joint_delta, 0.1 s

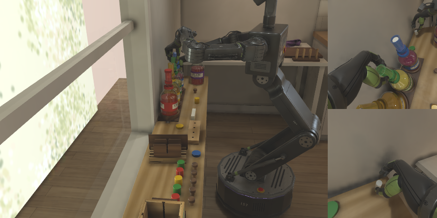R joints 72 32 -90 59 -135 34 -97, 711 -227 65, 25 33 -91, 90 -42 10, 42, tips 15 18 125, 24 75 126, 6 75 125, -10 40 66, -21 39 59. L joints 95 46 -85 105 69 -66 43, 541 138 268, 5 -3 -100, -94 34 -6, 27, tips 16 -25 124, 24 -67 125, 7 -67 124, -10 -43 56, -22 -42 51. Torso joints 386. Base. Camera -291 1777 825, 44 -79 -44, -88 -47 -4

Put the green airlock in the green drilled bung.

R500496499493505499495500t500500500r500500500l500500499 L486499490498492507501485t504466487i497517494m499515494r500501500l501501500 B500500500
